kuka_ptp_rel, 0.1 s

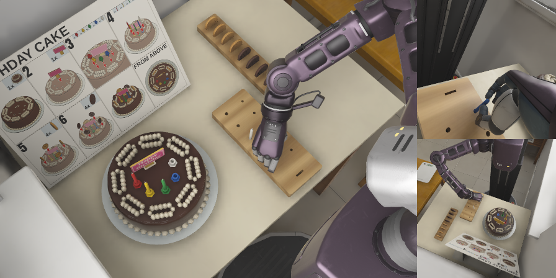R joints 81 57 -121 115 116 -47 -77, 286 -141 51, -16 -2 -99, -41 91 5, 6, tips 15 26 90, 15 53 91, 6 36 62, -8 34 55, -18 33 50. Torso joints 651. Base. Camera 140 213 991, 28 -28 -92, -72 -70 -1

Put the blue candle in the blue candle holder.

GRIP(0.0)
SET_index({index_x 1.0, index_y -0.8, index_z 0.0})
